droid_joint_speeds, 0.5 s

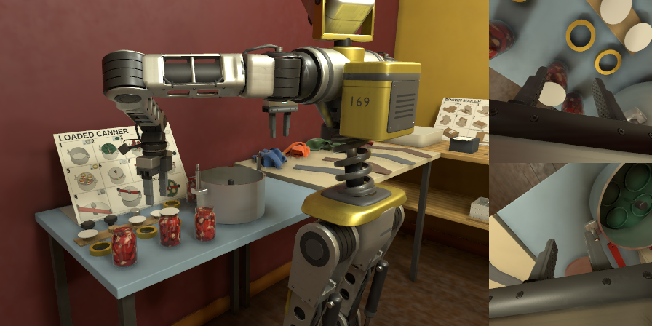R joints 100 42 -99 124 -85 85 -83, 345 -128 258, 0 -1 -100, 27 96 0, 41. L joints 93 64 -117 107 84 -66 73, 399 317 126, 0 0 -100, 49 -87 0, 66. Torso joints 481. Base. Camera -482 821 469, 70 -67 -24, -69 -73 0

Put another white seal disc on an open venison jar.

[0.00, 0.00, 0.00, 0.00, 0.00, 0.00, 0.00, 0.63, -0.29, -0.62, 0.09, -1.09, 0.34, 0.16, -0.51, 0.40, 0.001, 0.000, 0.000, 0.000]
